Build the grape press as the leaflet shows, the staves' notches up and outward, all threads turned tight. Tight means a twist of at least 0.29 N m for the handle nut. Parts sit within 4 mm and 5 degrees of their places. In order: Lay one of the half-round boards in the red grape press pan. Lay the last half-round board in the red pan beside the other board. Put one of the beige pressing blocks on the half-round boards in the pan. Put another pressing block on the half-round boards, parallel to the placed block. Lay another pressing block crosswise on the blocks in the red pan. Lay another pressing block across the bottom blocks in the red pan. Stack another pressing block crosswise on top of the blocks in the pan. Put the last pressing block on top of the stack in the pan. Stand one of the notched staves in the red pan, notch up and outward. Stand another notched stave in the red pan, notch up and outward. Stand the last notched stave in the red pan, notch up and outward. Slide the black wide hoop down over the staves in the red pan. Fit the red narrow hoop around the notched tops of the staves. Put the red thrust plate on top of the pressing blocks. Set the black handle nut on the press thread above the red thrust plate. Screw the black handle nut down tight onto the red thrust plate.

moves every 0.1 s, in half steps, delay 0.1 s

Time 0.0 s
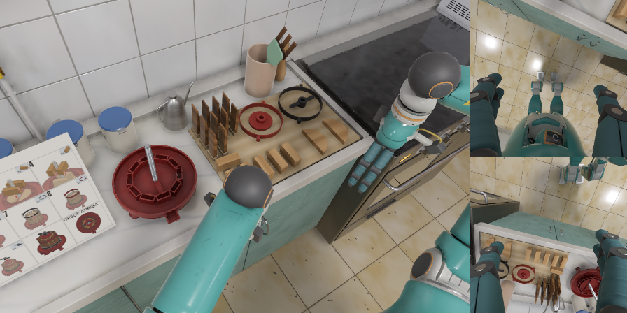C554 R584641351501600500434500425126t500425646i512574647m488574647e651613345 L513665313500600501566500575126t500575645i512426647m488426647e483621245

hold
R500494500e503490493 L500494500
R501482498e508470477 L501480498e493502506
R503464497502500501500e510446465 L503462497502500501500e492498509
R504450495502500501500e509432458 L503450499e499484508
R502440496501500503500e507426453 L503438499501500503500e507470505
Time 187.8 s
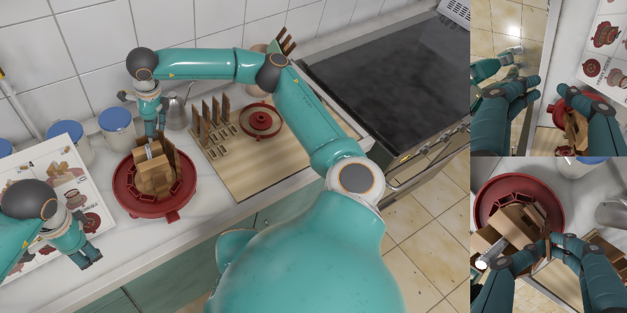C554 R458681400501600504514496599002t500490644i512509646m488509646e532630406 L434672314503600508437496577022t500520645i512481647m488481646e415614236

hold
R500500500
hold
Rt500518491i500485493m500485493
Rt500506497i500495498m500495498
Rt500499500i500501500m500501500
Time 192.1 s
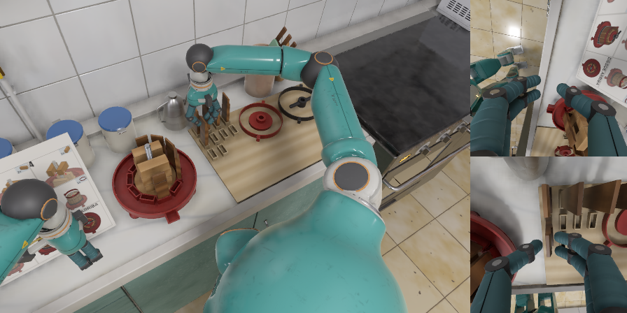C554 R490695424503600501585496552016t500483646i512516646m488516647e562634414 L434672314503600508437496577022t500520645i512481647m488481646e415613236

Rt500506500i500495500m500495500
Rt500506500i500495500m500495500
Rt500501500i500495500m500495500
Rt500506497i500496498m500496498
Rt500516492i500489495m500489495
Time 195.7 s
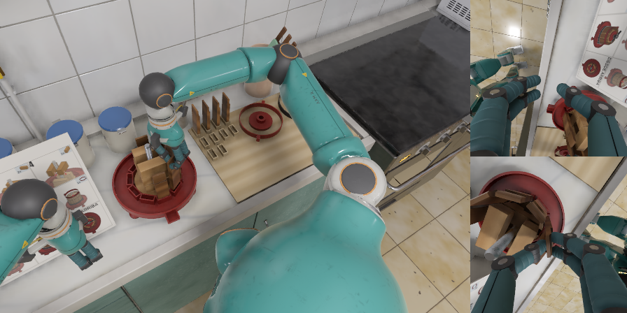C554 R472678374504600499589496455002t500491645i512510646m488510646e537624407 L434672314503600508437496577022t500520645i512481647m488481646e415613236

R500512500
R500510500
hold
hold
hold
R502506500502502502500
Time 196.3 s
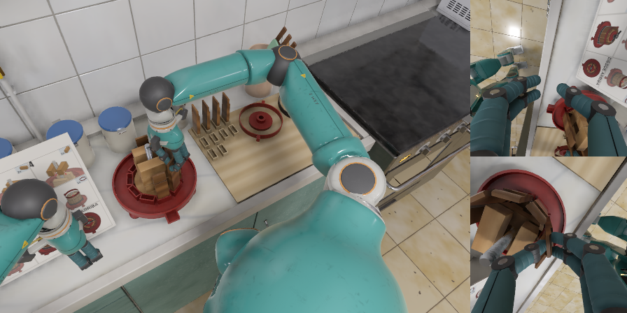C554 R471680374503600499589496455002t500491645i512510646m488510646e537626407 L434672314503600508437496577022t500520645i512481647m488481646e415613236

R504510499501502504500
R504508499
hold
hold
Rt500519491i500485493m500485493
Rt500507497i500495498m500495498
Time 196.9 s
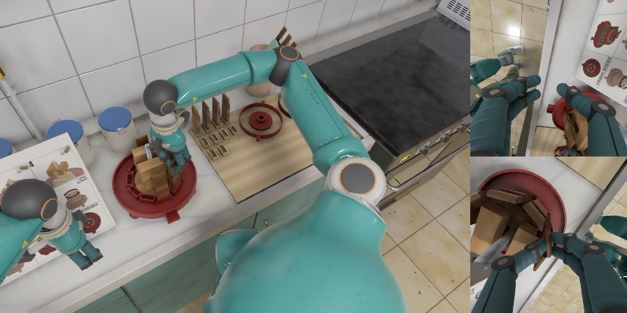C554 R472682374502600499589498455002t500491645i512510646m488510646e538626407 L434672314503600508437496577022t500520645i512481647m488481646e415613236

Rt500499500i500501500m500501500
Rt500498500i500502500m500502500
Rt500497500i500503500m500503500
hold
hold
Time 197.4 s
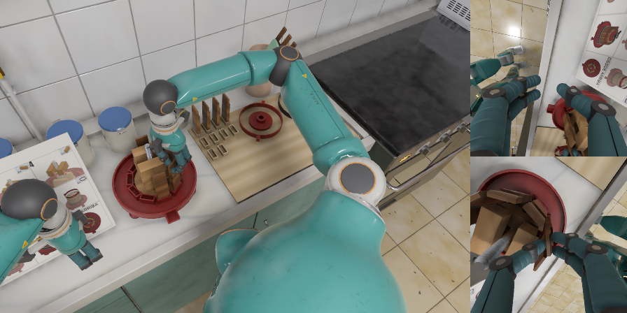C554 R472682374502600499589498454008t500488646i512512647m488512647e538626407 L434672314503600508437496577022t500520645i512481647m488481646e415613236

Rt500498500
R500498500
R500482500
R500466502t500499500
R503468508500496500500
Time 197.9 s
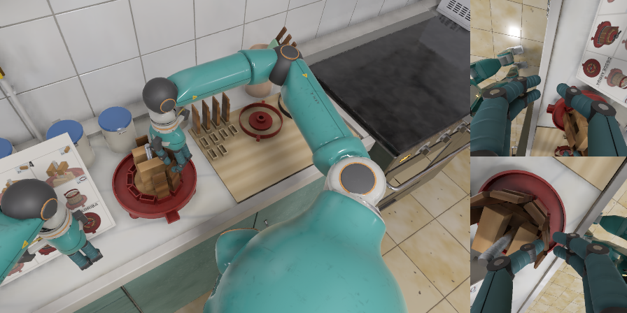C554 R472680374502600499589498454011t500485646i512514647m488514647e538626407 L434672314503600508437496577022t500520645i512481647m488481646e415613236

R510482519500492500500
R519494543500484500500e533492510
R530502566502476500500
R538504583502470500500
R540506594500466500500
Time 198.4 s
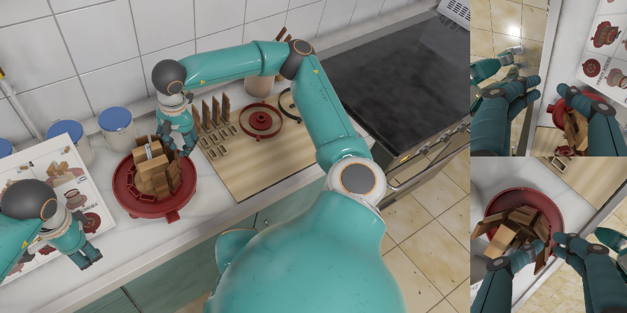C554 R477676385502600500595499468012t500485646i512514647m488514647e545623409 L433672314503600509437496577022t500520645i512481647m488481646e415613236

R542506598500464500500
R544506598502462498500
R544506598502462498500
R542506598502462500500
R542506598502462500500
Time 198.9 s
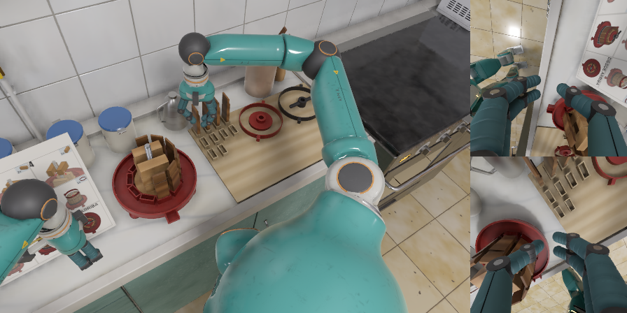C554 R489678411502600500600498501012t500485646i512514647m488514647e561625413 L434672314503600509437496577022t500520645i512481647m488481646e415613236

R544506600502462500500
R542506598502464498500
R542508598502464498500
R540508594500464500500
R541506590500466500500e508498501
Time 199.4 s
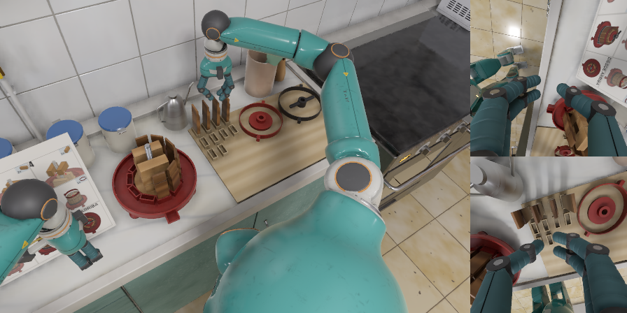C554 R499679435503600501595497531012t500485646i512514647m488514647e569627413 L434672314503600509437496577022t500520645i512481647m488481646e415613236

R533508573502472498500
R522512551502478498500
R511522528502488500500
R503530510
R500522502
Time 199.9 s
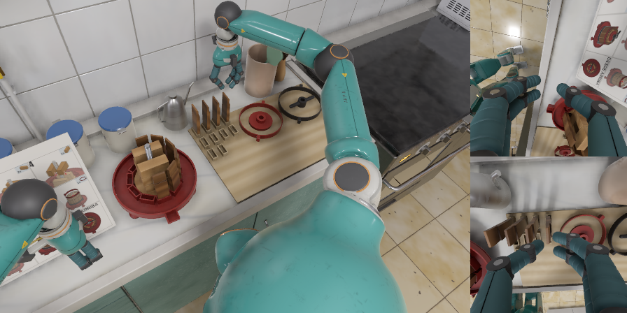C554 R507683452503600501586497552012t500485646i512514647m488514647e570628413 L434672314503600509437495577022t500520645i512481647m488481646e415614236

hold
hold
hold
R500514498t500498500i500503500m500502500
R500528498
R500536498i500502500m500502500
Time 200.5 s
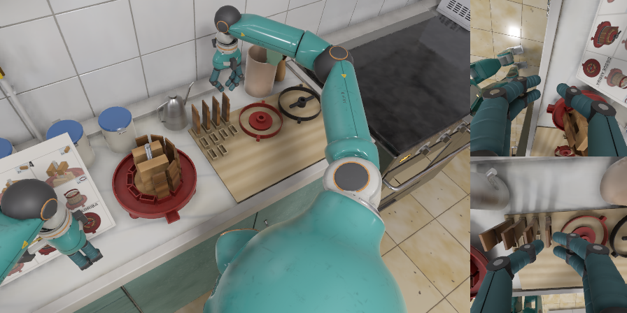C554 R507686453503600502586497552013t500484646i512514647m488514647e570630414 L434672314503600509437496577022t500520645i512481647m488481646e415614236

R500532498
R500528498500502500500
R500522500
R500514500
hold
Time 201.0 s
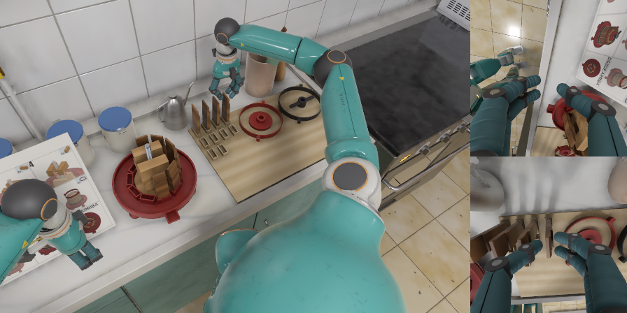C554 R507694452503600502586497551016t500483646i512516647m488516647e570633414 L434672314503600508437496577022t500520645i512481647m488481646e415614236

hold
hold
Rt500505500i500495500m500495500
hold
Rt500505500i500495500m500495500
Rt500505500i500495500m500495500
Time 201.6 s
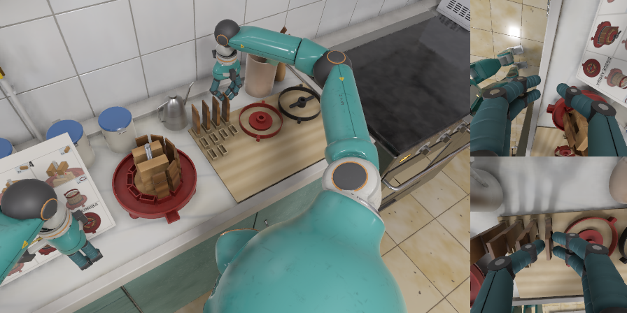C554 R507695452503600502586497551010t500486646i512513647m488513647e570633414 L434672314503600508437496577022t500520645i512481647m488481646e415614236

Rt500505500i500495500m500495500
Rt500502499i500499499m500499499
Rt500511495i500492496m500492496
Rt500520489i500485492m500485492
Rt500525485i500480490m500480490
hold
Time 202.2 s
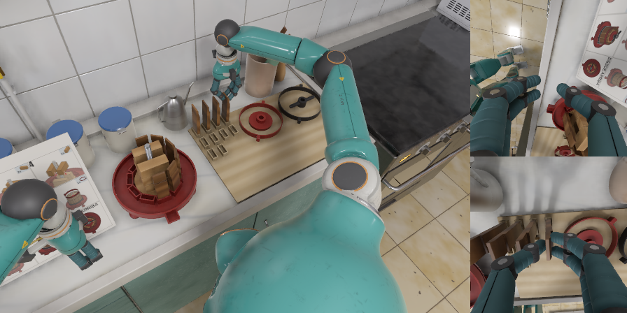C554 R507695452503600502586497551003t500490645i512510646m488510646e570633414 L434672314503600508437496577022t500520645i512481647m488481646e415614236

R500488500
R500470500m500480490
R500446500
R500426498
R500406498
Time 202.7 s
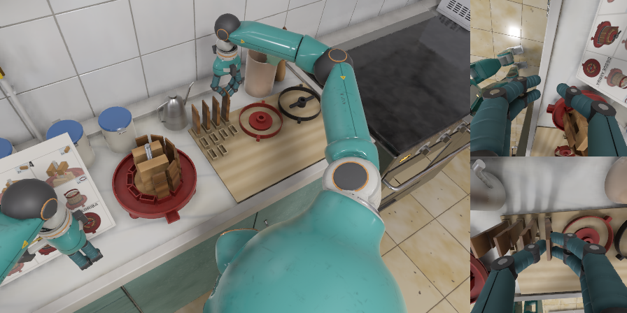C554 R507689452503600502586497551002t500491645i512510646m488510646e570631414 L434672314503600508437496577022t500520645i512481647m488481646e415614236

R500396500
R498396498
R497404494500502500500
R491424477500514500500
R480448453498532500500
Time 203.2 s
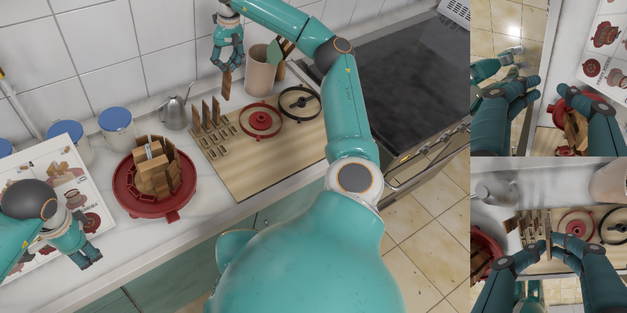C554 R506663451502600502586497550002t500491645i512510646m488510646e567621412 L434672314503600508437496577022t500520645i512481647m488481646e415614236

R469468429498548500500
R459478412498560502500e495482495
R454480403500568502500
R454482399498570502500
R454484399498570502500
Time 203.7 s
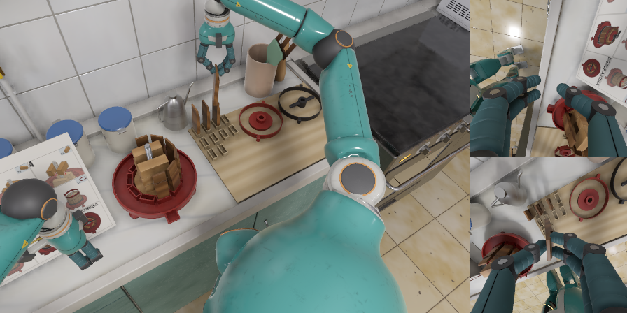C554 R498653432502600501600498507002t500491645i512510646m488510646e565616411 L434672314503600508437496577022t500520645i512481647m488481646e415614236

R454482399498570502500
R454482399496570499500e466468486
R454482399496570499500e460464483
R454482401498570502500e456468482
R450488403496570499500e448476481
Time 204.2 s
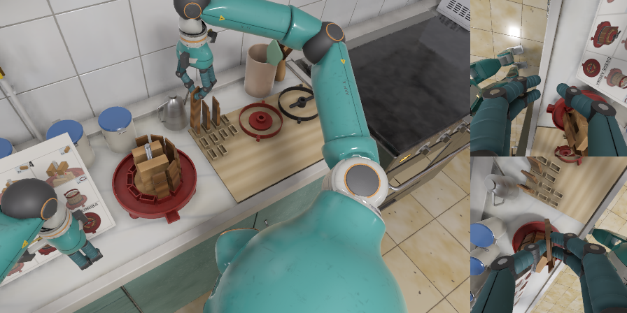C554 R486649408501600500587499451002t500491645i512510646m488510646e557610408 L434672314503600508437496577022t500520645i512481647m488481646e415613236

R445484406496570499500
R441488410498570500500
R437492411498570500500
R430496416496568499500
R429500422496566499500
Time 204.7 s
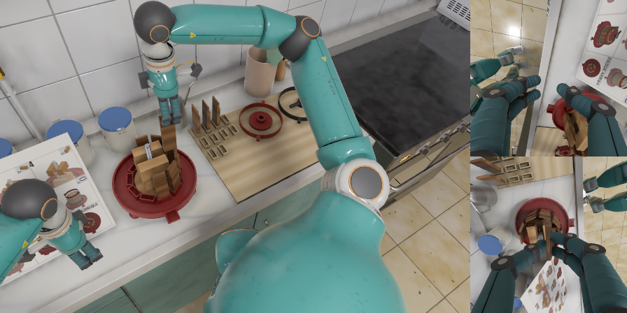C554 R472645382501600499540499409002t500491645i512510646m488510646e540603401 L434672314503600508437496577022t500520645i512481647m488481646e415614236

R432506431496560499500
R448522447498548500500
R468548468498530500500
R486576486500514500500
R494596497
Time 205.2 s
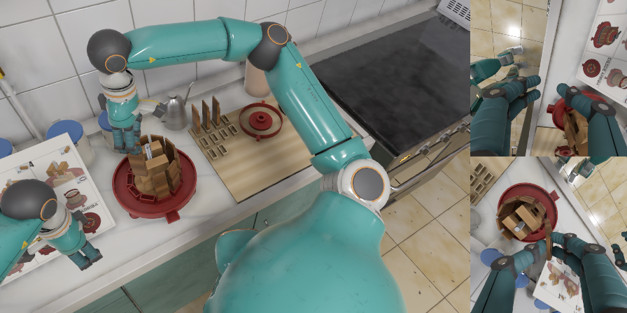C554 R454650364500600497487497401002t500491645i512510646m488510646e524602392 L433672314503600508437496577022t500520645i512481647m488481646e415614236

R500594500
R500578500
R500558500500500502500
R500546500
R502528502
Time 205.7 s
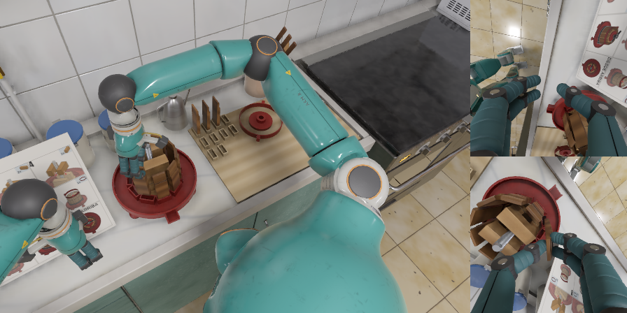C554 R454672363500600497486497401002t500491645i512510646m488510646e522612395 L434672314503600508437496577022t500520645i512481647m488481646e415614236

R500512502
R500502500
hold
hold
R503504508
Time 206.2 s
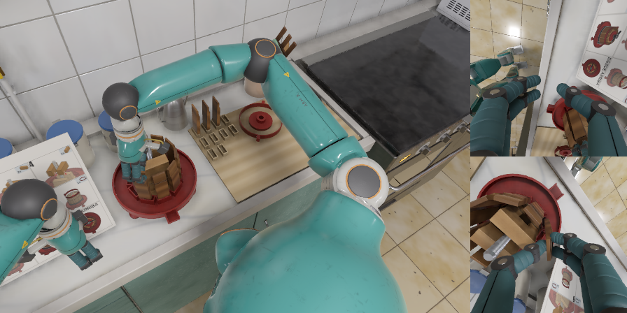C554 R454676363499600497486497401002t500491645i512510646m488510646e522614396 L434672314503600509437496577022t500520645i512481647m488481646e415614236

R506510513
R505512511
R501512504
R500512500
R500512500
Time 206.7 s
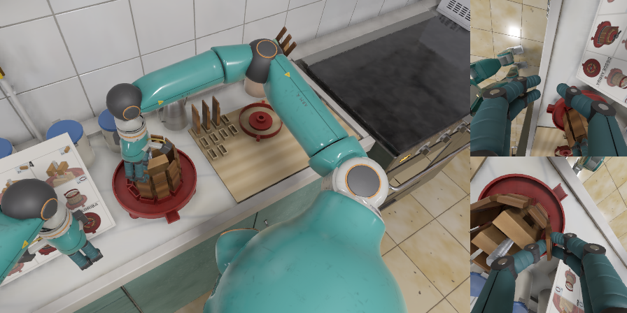C554 R455679365499600497486497401002t500491645i512510646m488510646e524615397 L434672314503600508437496577022t500520645i512481647m488481646e415614236

hold
R500502500
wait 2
R498504498500502498500
R496508498
hold
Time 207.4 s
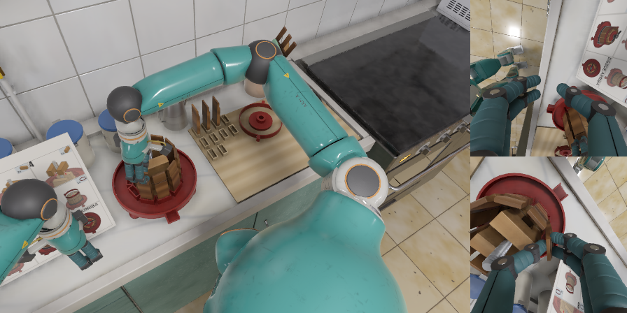C554 R455680365500600497485497401002t500491645i512510646m488510646e523616397 L434672314503600508437496577022t500520645i512481647m488481646e415614236

Rt500523487i500480490m500479490
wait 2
Rt500512495i500489496m500489496
Rt500501500i500499500m500500501
Rt500499500i500501500m500501500
Rt500498499i500503499m500502499
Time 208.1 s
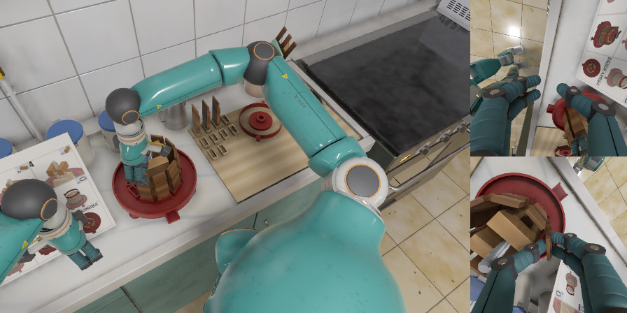C554 R454681365500600497485497401004t500490645i512510647m488510647e522617397 L434672314503600508437496577022t500520645i512481647m488481646e415614236

Rt500498499i500502499m500502499
hold
Rt500499500
Rt500499500m500501500
R500490500t500498500i500501500m500501500
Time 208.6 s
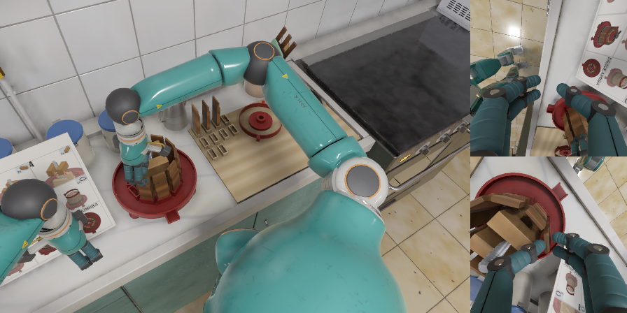C554 R454681365500600497485497401009t500487645i512513646m488513646e523617397 L434672314503600508437496577022t500520645i512481647m488481646e415614236

R500474500t500498501i500501501
R504466502502498500500
R511474507502492498500
R528484518500480500500
R548494532500464500500
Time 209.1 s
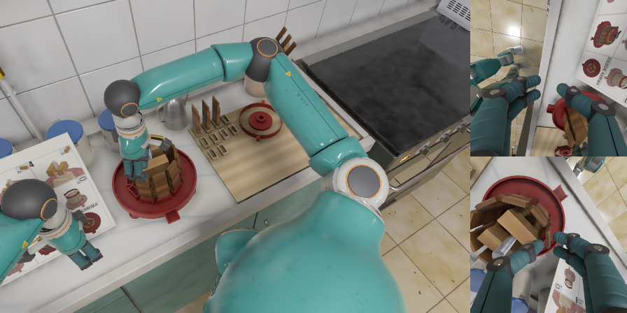C554 R455675366500600498487498401012t500485646i512514647m488514646e524614397 L434672314503600509437496577022t500520645i512481647m488481646e415614236

R569500545502450500500
R580502555502440500500
R579502562502436500500
R572504568502434500500
R559508572502434500500
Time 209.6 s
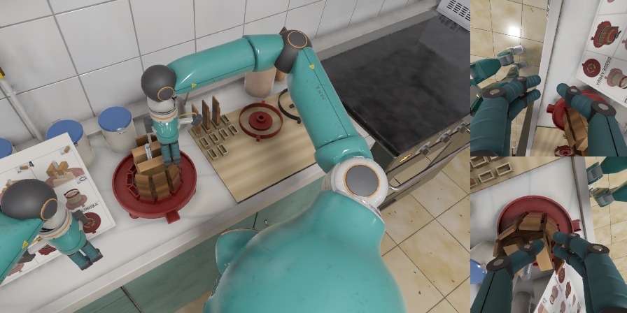C554 R473675378501600499534499406012t500485646i512514647m488514646e542615407 L434672314503600509437496577022t500520645i512481647m488481646e415614236

R548510579502434500500
R539512586502434500500
R533514591502434498500
R529514592502432498500
R527514592502432500500
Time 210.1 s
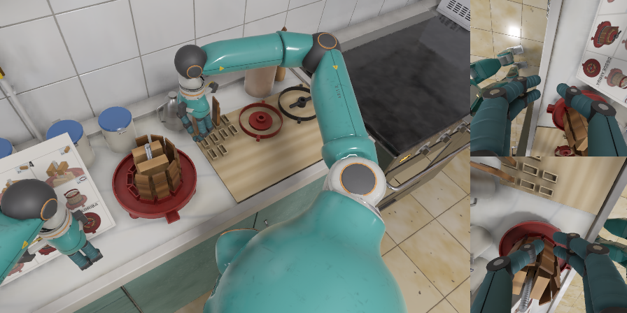C554 R486678400501600500581499442012t500485646i512514647m488514646e559620411 L434672314503600509437496577022t500520645i512481647m488481646e415614236

R525516592500432500500
R524516594502434498500
R524516594502434498500
R527514592502432500500e512506502
R525514588502434500500
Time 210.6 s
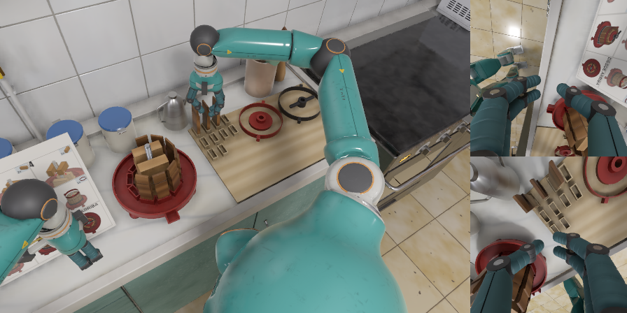C554 R493682425502600500600498500012t500485646i512514647m488514646e566624413 L434672314503600509437496577022t500520645i512481647m488481646e415614236

R524514584502438498500
R519514569502448498500
R514508550502464500500
R508504529500478500500
R503502510
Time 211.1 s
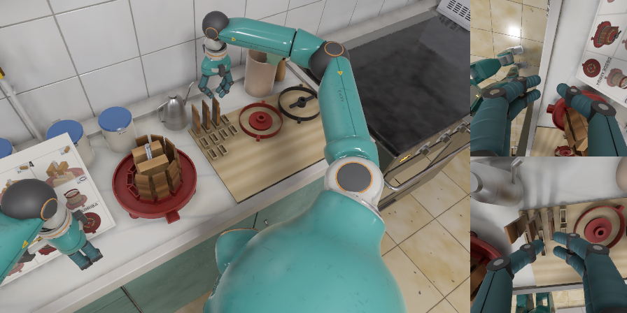C554 R499685445502600501588497548012t500485646i512514647m488514646e566626413 L433672314503600508437496577022t500520645i512481647m488481646e415614236

hold
hold
R500500500
R500502500t500498500i500502500m500503500
R500514500
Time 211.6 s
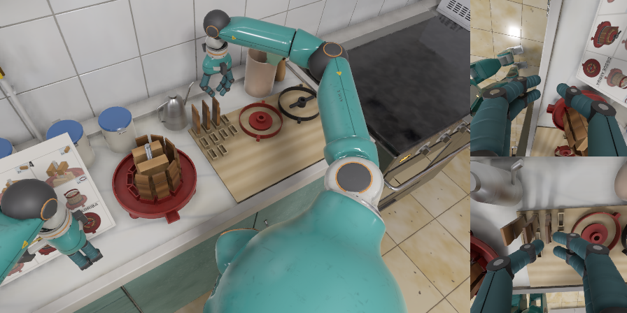C554 R500685446502600501586497552012t500485646i512514647m488514646e566627413 L434672314503600508437496577022t500520645i512481647m488481646e415614236

R500528498502502498500m500502500
R498534498
R498534500
R500530500
R500522500
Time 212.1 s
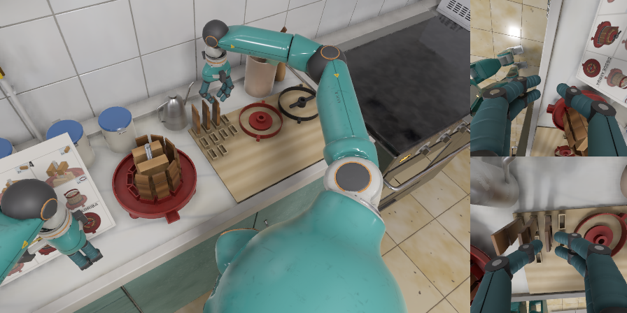C554 R499693446503600502586496551016t500483646i512516647m488516646e565629414 L434672314503600508437496577022t500520645i512481647m488481646e415614236

R500514500
hold
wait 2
Rt500506500i500494500m500496500
hold
Rt500506500i500494500m500496501
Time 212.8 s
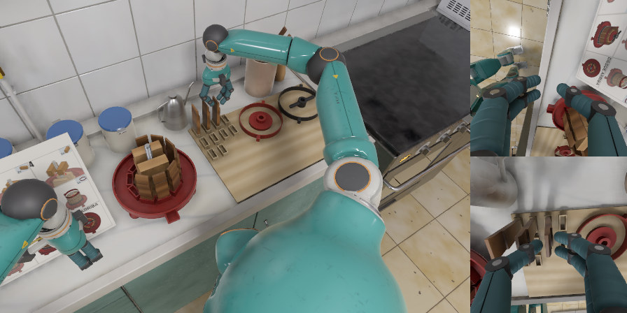C554 R500695446503600502586496551016t500483646i512516647m488516646e565631414 L434672314503600508437496577022t500520645i512481647m488481646e415614236

Rt500506499i500494499m500495500
Rt500501500i500499500m500495500
Rt500502499i500498499m500499499
Rt500511495i500491496m500493497
Rt500521489i500484492m500486493
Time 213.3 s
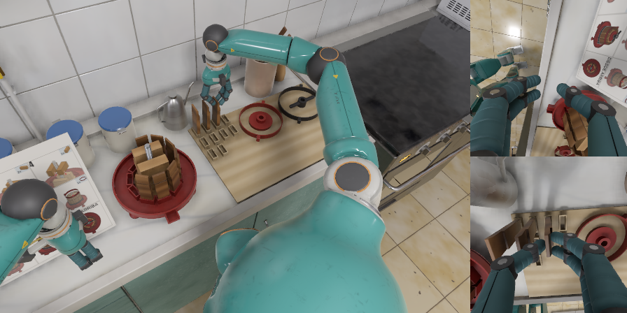C554 R499695446503600502586496551006t500488646i512511647m488511647e566631414 L434672314503600508437496577022t500520645i512481647m488481646e415614236

Rt500527484i500479489m500480490
Rt500525485i500479490
R500488500
R500470500t500524486
R500448500
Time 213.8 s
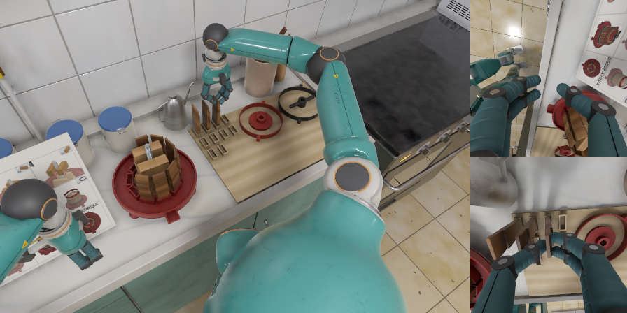C554 R499694446503600502586496551002t500491645i512509646m488510646e566630414 L434672314503600508437496577022t500520645i512481647m488481646e415614236

R500430498
R500412498
R500400500
R500396500500498500500
R498404498
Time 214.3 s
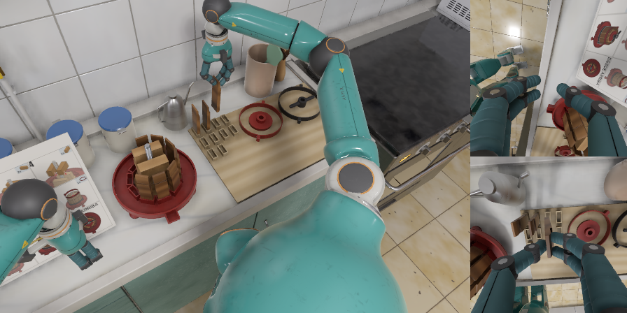C554 R499671446503600502586496551002t500491645i512509646m488510646e565623412 L434672314503600508437496577022t500520645i512481647m488481646e415614236

R487422488500488500500e481464490
R473448474498472500500
R459468460498456500500
R446480451500444500500
R437486444500436500500
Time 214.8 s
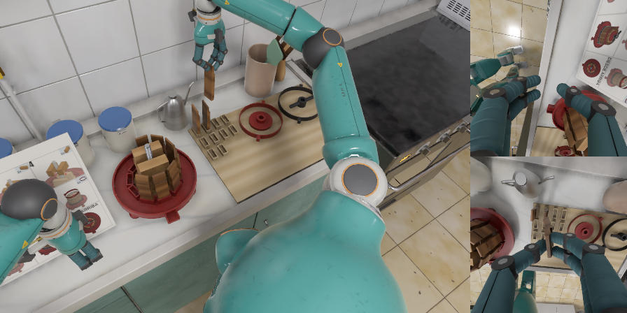C554 R493655440502600502571497571002t500491645i512509646m488510646e559615410 L434672314503600508437496577022t500520645i512481647m488481646e415614236

R435486441500432500500
R435486441500432500500
R435486441500434502500
R435488441500434502500
R435488441500434500500
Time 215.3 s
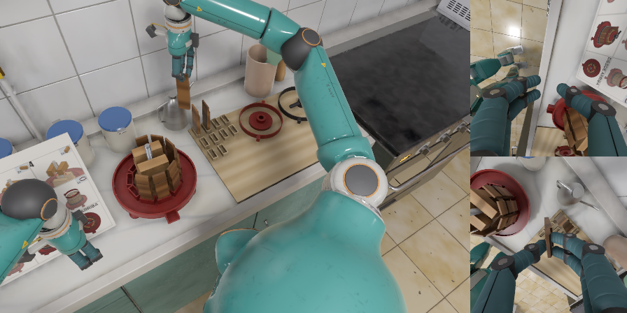C554 R475652424500600502516498599002t500491645i512509646m488510646e546614407 L434672314503600508437496577022t500520645i512481647m488481646e415614236

R435486441500434500500
R435486441500432502500
R437486442500432502500
R437486442502434502500
R435488441502434502500
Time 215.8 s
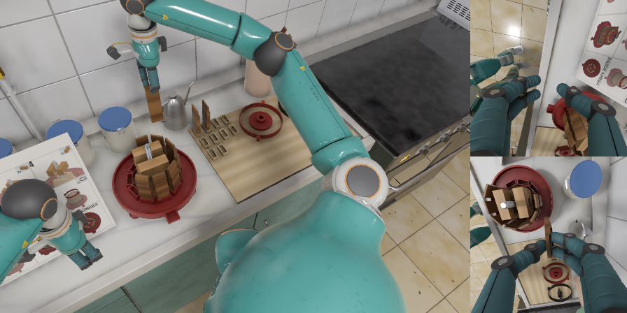C554 R457648408499600502455498589002t500491645i512509646m488510646e530613401 L434672314503600508437496577022t500520645i512481647m488481646e415614236

R435488441502434502500
R440490446502438502500
R448496451502444500500
R462518465502460500500
R476550479502476502500
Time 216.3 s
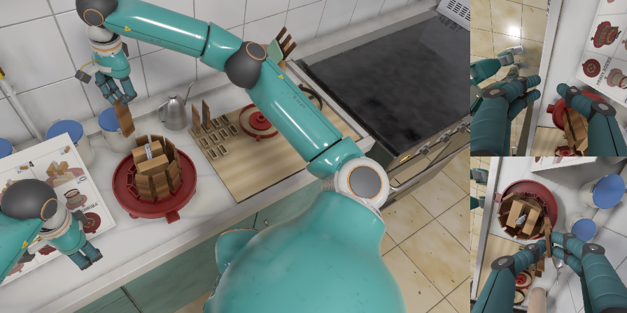C554 R441646394497600502414497551002t500491645i512509646m488510646e515611389 L433672314503600508437496577022t500520645i512481647m488481646e415614236

R491578493500488502500
R498594502
R500590502500500500500
R500574500
R500556498
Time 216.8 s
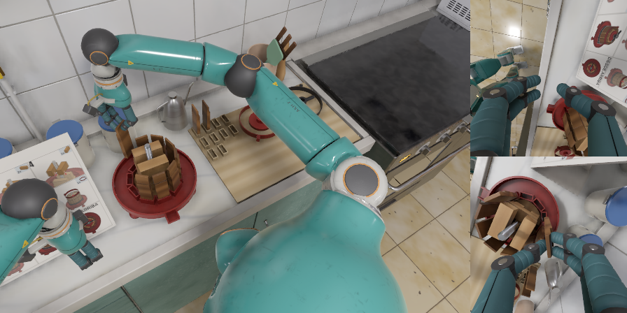C554 R439666392497600502410496544002t500491645i512509646m488510646e515622392 L434672314503600508437496577022t500520645i512481647m488481646e415614236

R500544500
R500528502
R500512500
hold
hold
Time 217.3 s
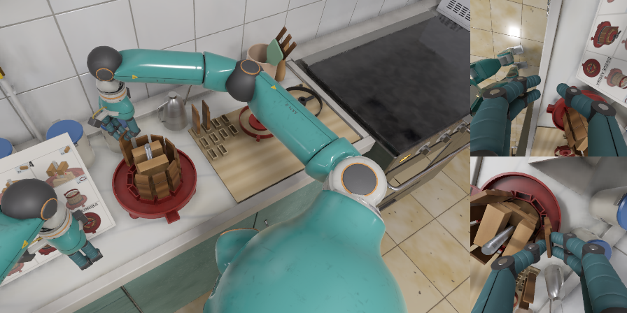C554 R439676392497600502410496544002t500491645i512509646m488510646e515627394 L434672314503600509437496577022t500520645i512481647m488481646e415614236

hold
R504506497
R509514491
R507516493
R502514496
R500512498
